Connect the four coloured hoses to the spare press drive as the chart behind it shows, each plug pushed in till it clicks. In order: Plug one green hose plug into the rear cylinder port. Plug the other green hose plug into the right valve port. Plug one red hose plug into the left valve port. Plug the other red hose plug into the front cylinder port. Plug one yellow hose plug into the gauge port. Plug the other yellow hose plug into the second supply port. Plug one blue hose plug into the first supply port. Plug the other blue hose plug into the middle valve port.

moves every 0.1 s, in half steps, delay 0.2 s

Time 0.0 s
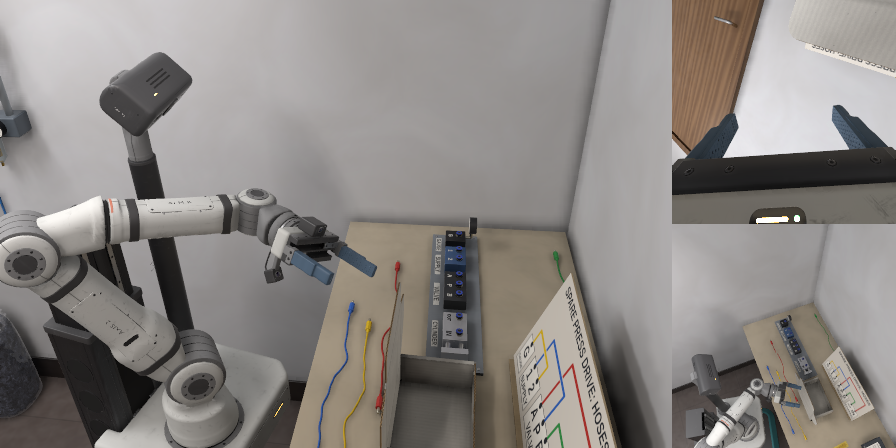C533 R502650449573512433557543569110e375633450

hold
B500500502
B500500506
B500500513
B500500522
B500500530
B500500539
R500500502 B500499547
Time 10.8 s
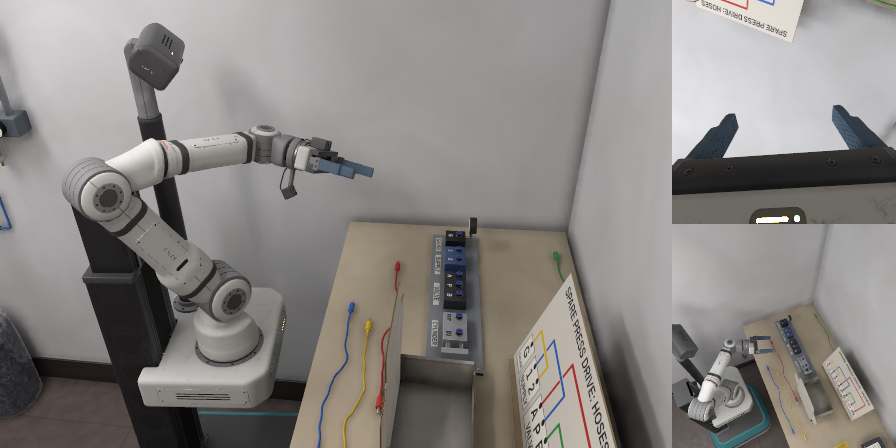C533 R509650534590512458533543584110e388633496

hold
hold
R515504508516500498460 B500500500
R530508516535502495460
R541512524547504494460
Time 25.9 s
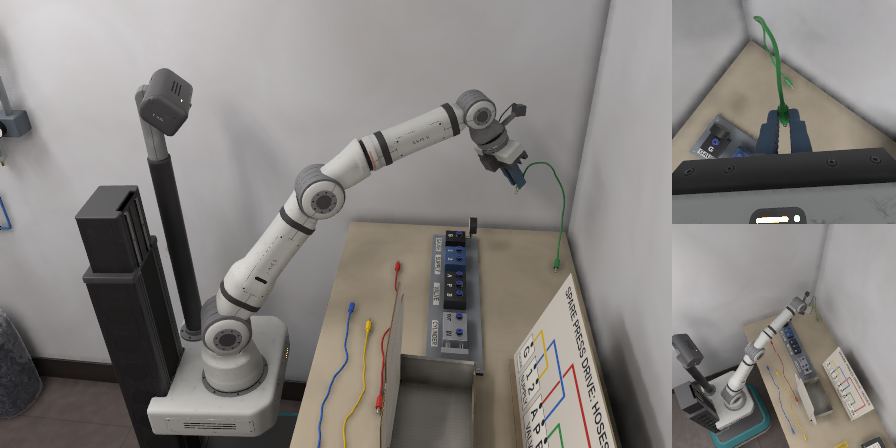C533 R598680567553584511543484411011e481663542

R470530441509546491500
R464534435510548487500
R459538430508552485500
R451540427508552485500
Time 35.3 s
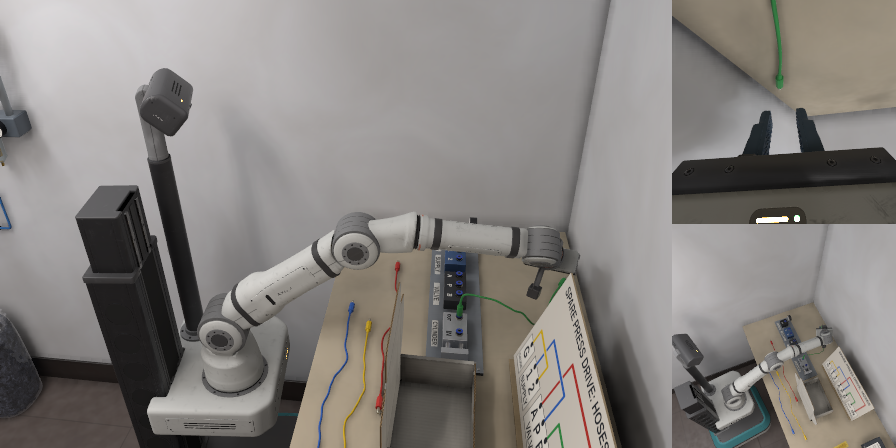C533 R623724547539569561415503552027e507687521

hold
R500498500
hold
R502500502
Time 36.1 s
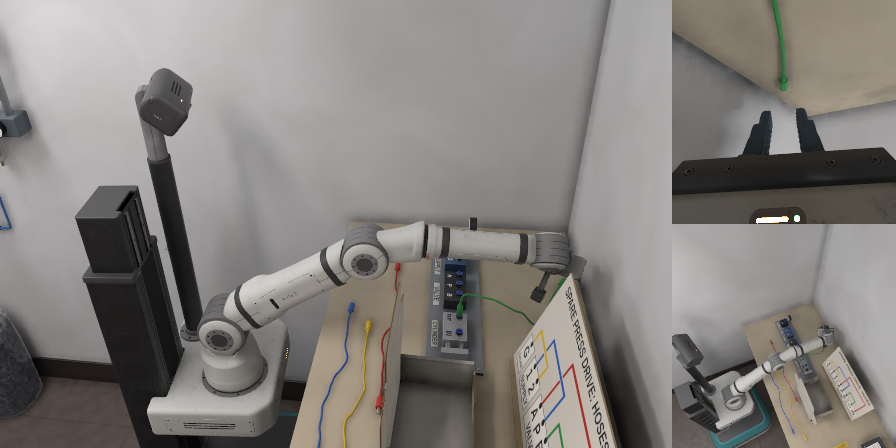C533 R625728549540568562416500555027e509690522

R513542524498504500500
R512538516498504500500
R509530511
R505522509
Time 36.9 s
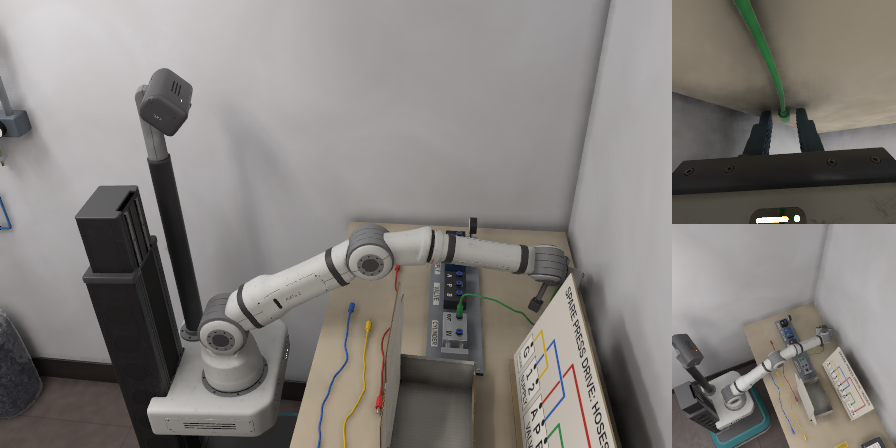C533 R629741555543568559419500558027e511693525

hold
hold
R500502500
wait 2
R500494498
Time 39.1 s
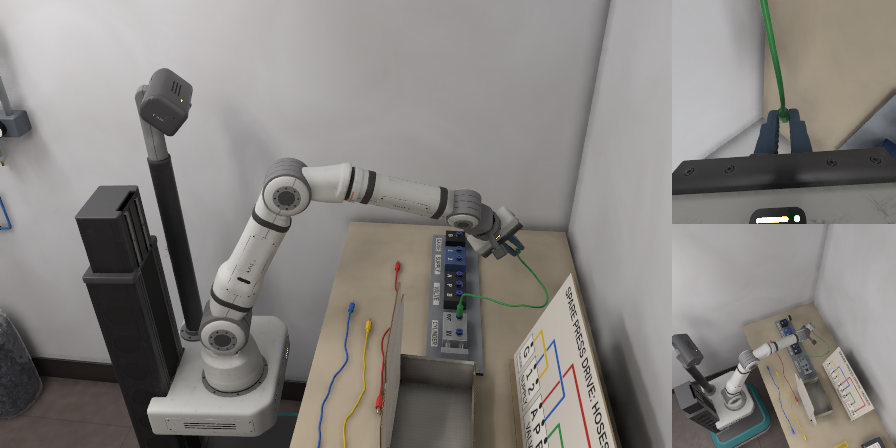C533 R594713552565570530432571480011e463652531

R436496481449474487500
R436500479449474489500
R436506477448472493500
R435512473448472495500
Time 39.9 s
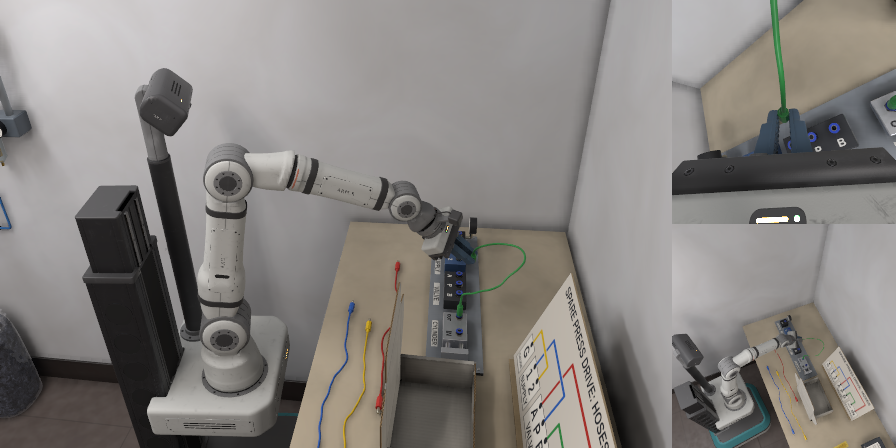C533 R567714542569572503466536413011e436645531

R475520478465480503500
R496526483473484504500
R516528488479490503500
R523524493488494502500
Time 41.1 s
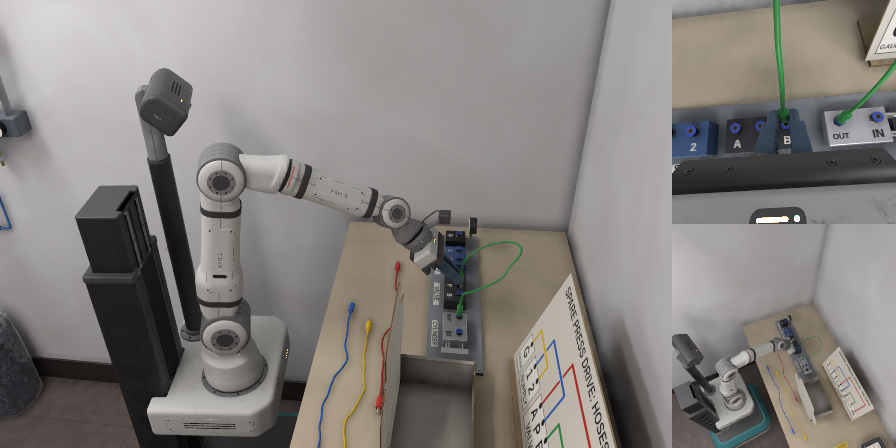C533 R563722536567573490484501401011e437645531

R498514500
R498514502
R498514500
R498514500
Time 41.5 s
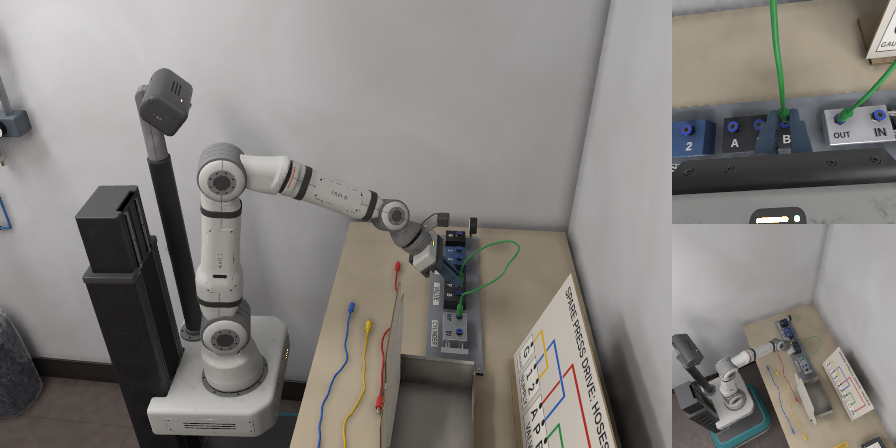C533 R562724536568573489484500401011e437645532

R500512500
R500512500
hold
hold
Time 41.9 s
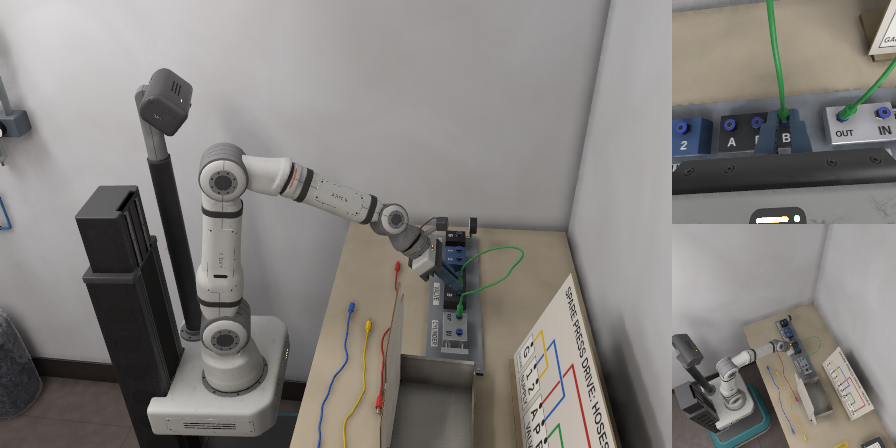C533 R562726536568572489484500401011e438645532

hold
hold
R500514500
R502520500499500504500
R502524500501500506500
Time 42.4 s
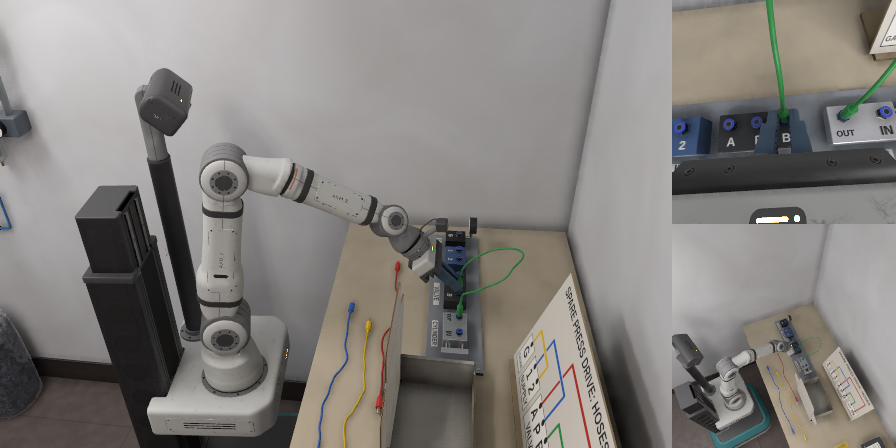C533 R562727536569572489484500401011e439645532

R502530500
R502534500501500506500
R502536500501500508500
R502534500
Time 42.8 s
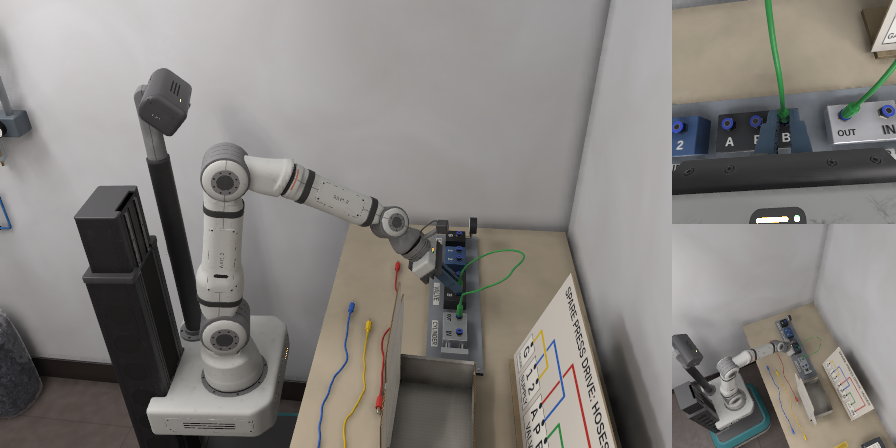C533 R562729536568572489484500401012e440645532

R502536500
hold
hold
R502526500501500506500
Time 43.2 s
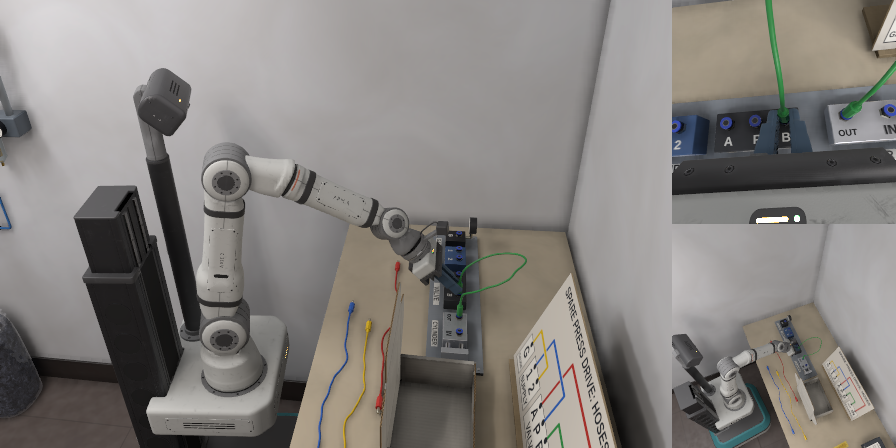C533 R562729536568572489484500401011e440645532

R500514500499500504500
R500504500
R500494500500500502500
R500492500
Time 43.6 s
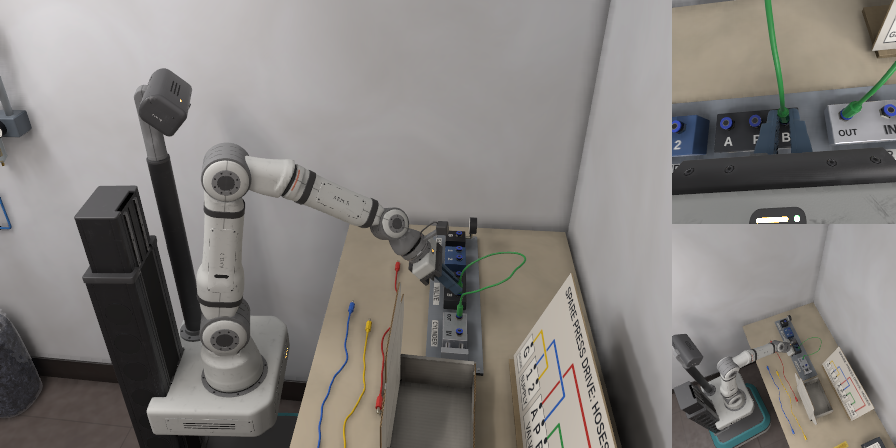C533 R562729536568572489484500401011e439646532

hold
hold
R500492500500500498511
hold
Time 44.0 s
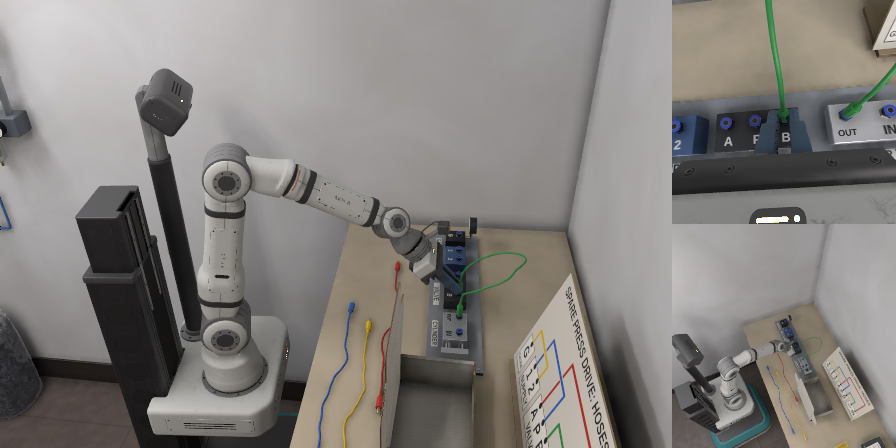C533 R562729536567573489484500401011e440646532

hold
hold
R486498502502502498500
R461488507510504497500
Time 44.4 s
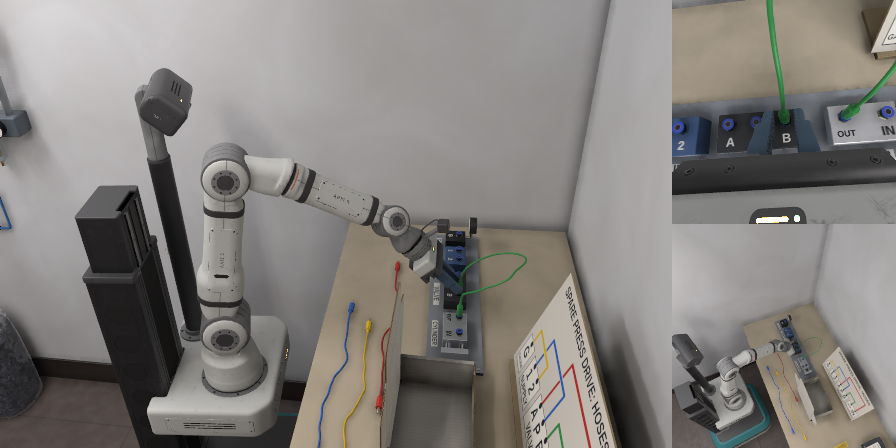C533 R562727536568573489484500401022e439645532

R446480513521508497500
R447480519533512498500
R459484523542514502500
R471488522550516503500
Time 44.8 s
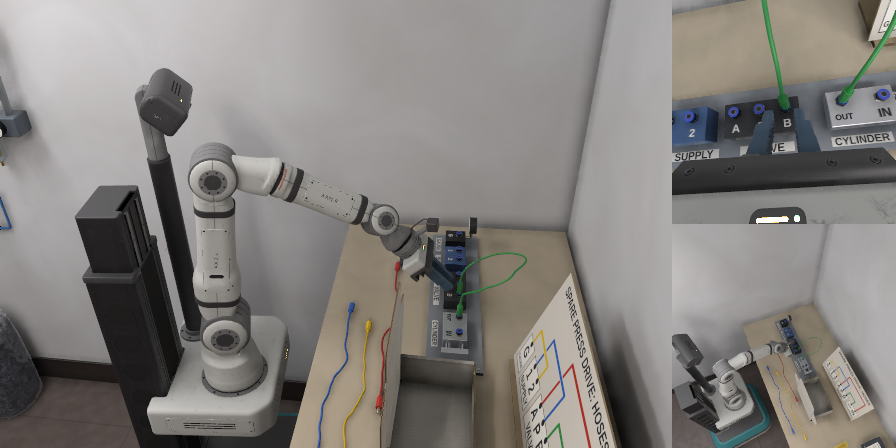C533 R554725538569572494480511403022e428644530

R481490524554518507505
R482490526555520512500
R480492526554520515500
R478492527554520519500
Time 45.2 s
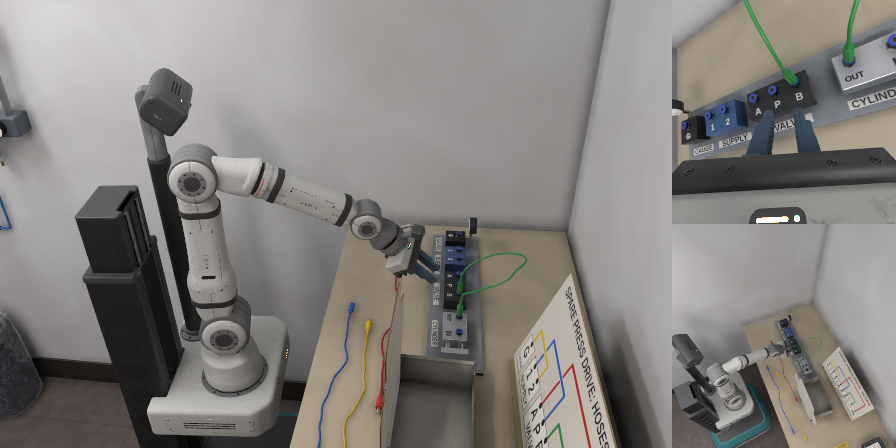C533 R548722543566574513468544416027e423644530

R478494527553520523500
R478496525551520525500
R478500525549520529500
R478502525548520533500
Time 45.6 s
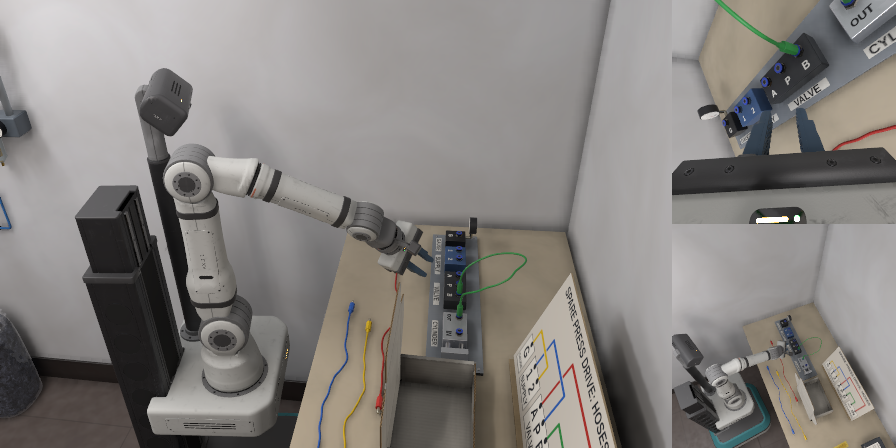C533 R543720549559574533448565444027e422644530

R478504525546520534500
R477504523541520538500
R476506525539518542500
R476508525536518543500
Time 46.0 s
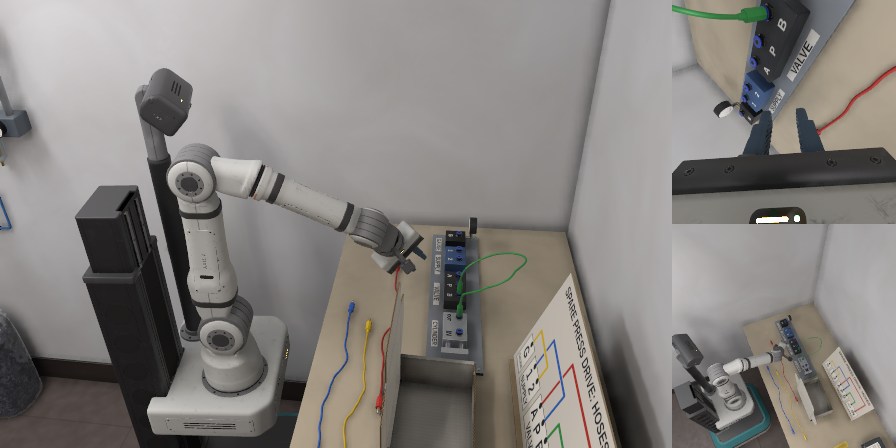C533 R539721554547573550426563477027e425644530

R477510523534518545500
R475510521530516546500
R477510519526514546500
R479508517520514543500
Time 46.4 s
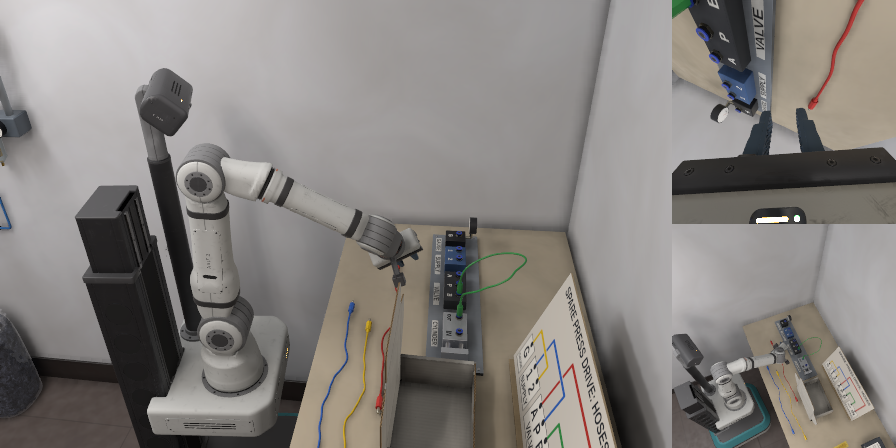C533 R534722559531571564408539502027e431645529

R482508516515510538500
R486506514512508534500
R491504509507506523500
R495502503503502510500
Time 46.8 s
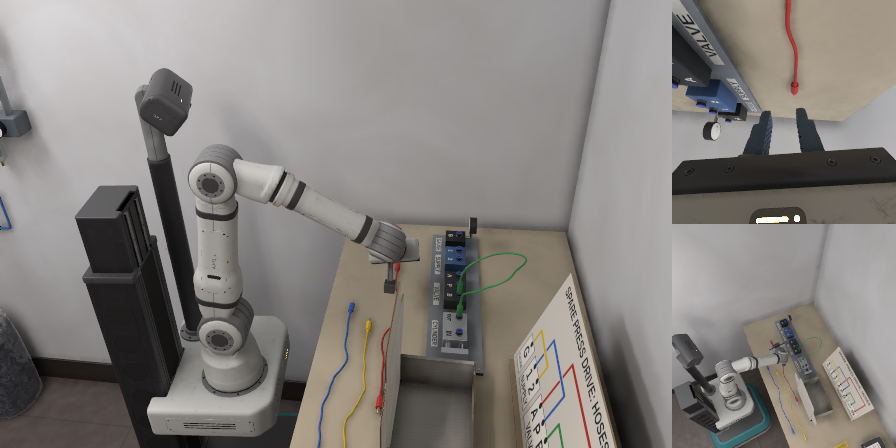C533 R529724563515569571401508514027e437645529

hold
R500500500
hold
R501510510
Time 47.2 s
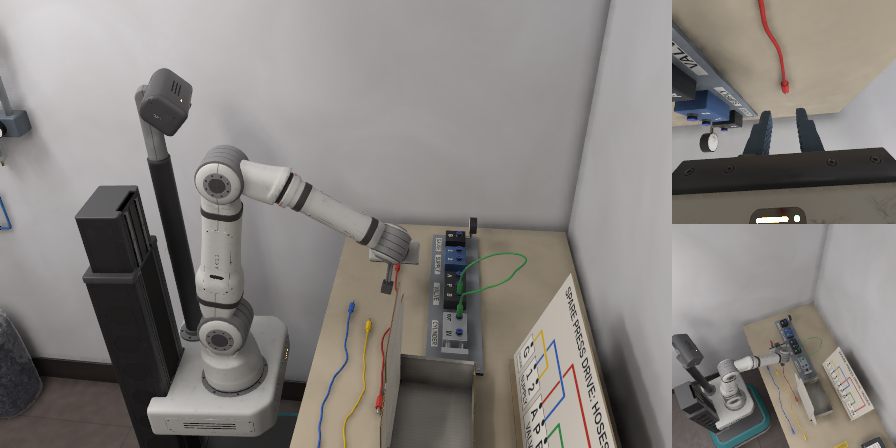C533 R529725563511568572401500516027e438645529

R502526531
R504540545
R506546547
R505546541
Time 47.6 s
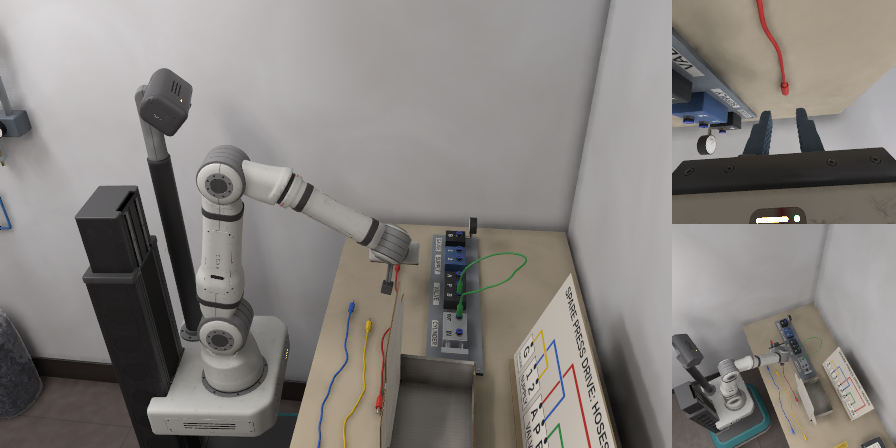C533 R529728568511568572401500515027e440646529

R504542533
R501534522
R500528512
R501518506
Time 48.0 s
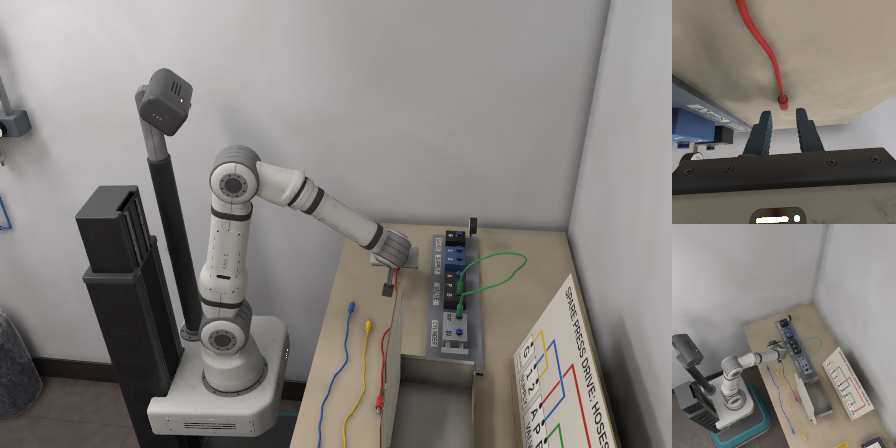C533 R530738576511568572401500516027e446647531

hold
hold
R500502502500498500473
hold
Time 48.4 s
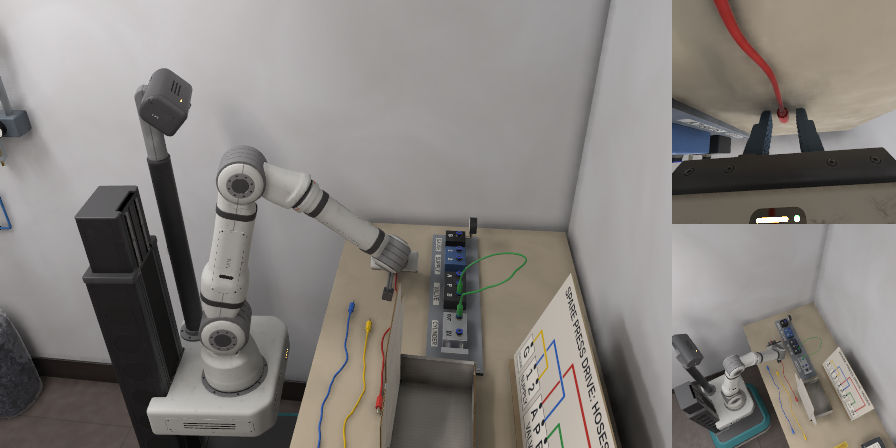C533 R530741577511568573401500516027e447647531

hold
hold
hold
hold
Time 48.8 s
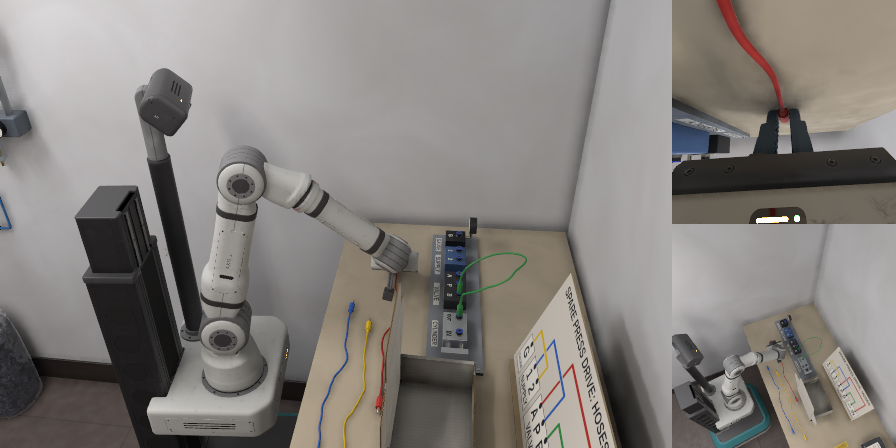C533 R530741577511568573401500515012e448647531

R500492500498500498500
R501472496499500494500
R504448499498502488500
R511432508494502483500
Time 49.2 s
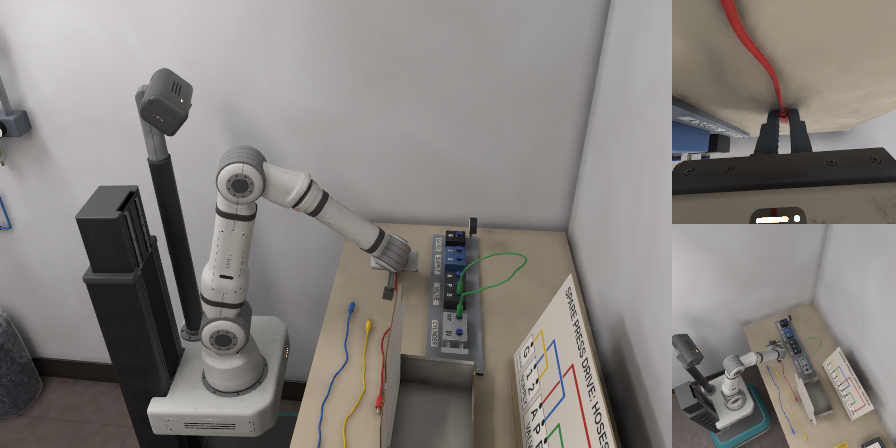C533 R530738577512568572401502515011e445646531

R522432531491504477500
R536442559488510470500
R549454581483514465500
R556460590475514462500
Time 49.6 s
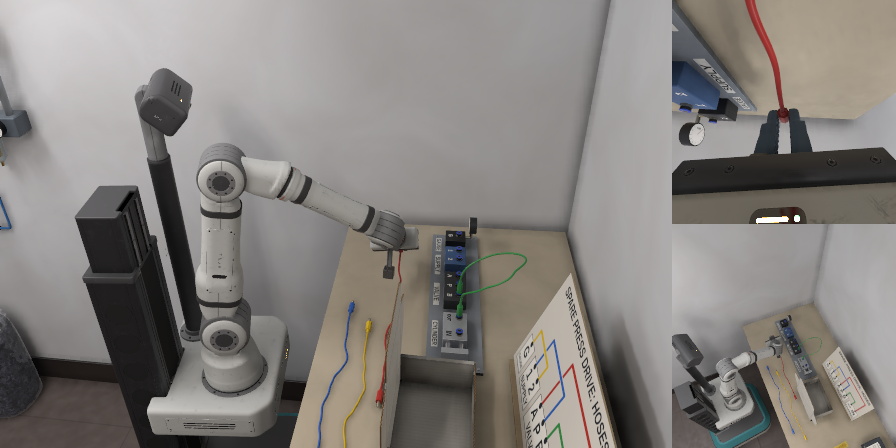C533 R534725583526569567404520518011e435645532

R554464576471512462500
R548468551469508463500
R541474528466506469500
R531482512469502476500
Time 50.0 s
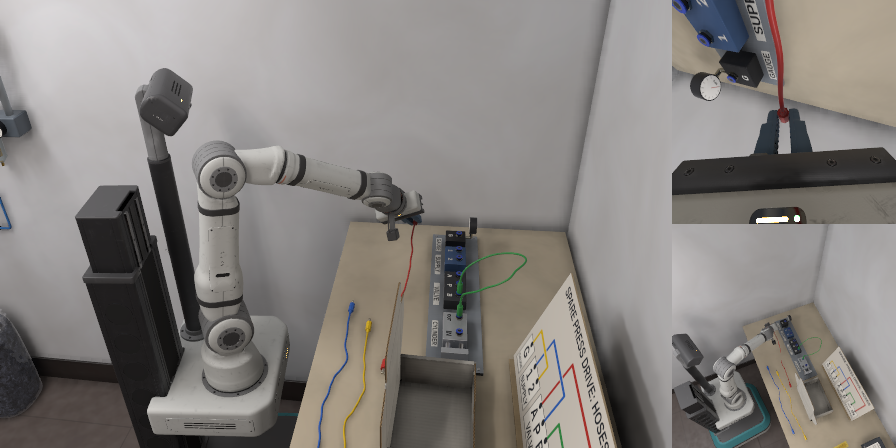C533 R545718599550571549414548518011e435645535

R522486501474500482500
R517488492476500487500
R520490489472500486500
R523490479460498484500
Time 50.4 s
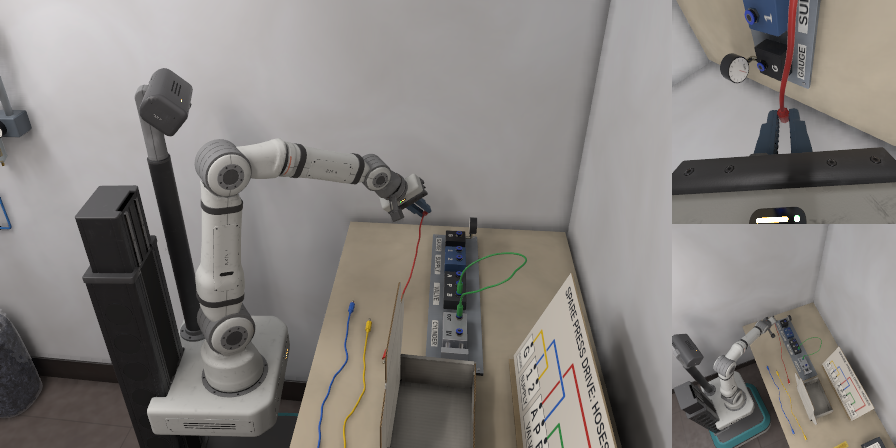C533 R551714600561572533422563508011e437645537

R527490467448496485500
R528488459443496488500
R525490453442494494500
R521494448443490500500
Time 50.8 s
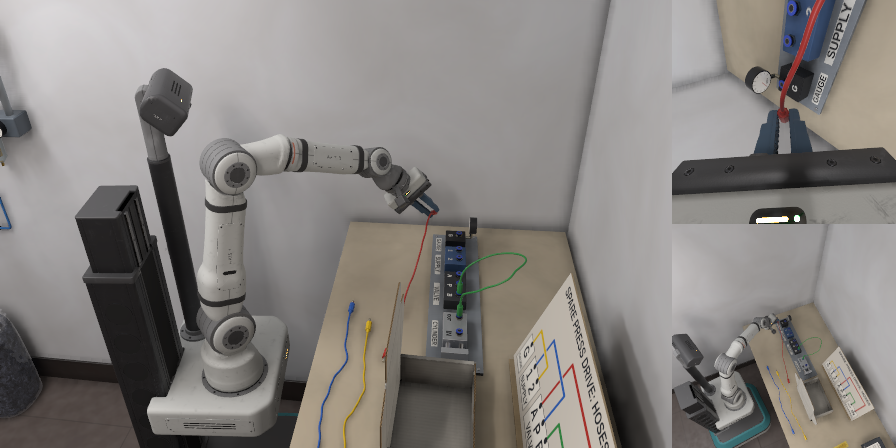C533 R556712593568572510429569483011e440646539

R517496446443488504500
R514500439444484509500
R509506435446480513500
R504510428449478515500
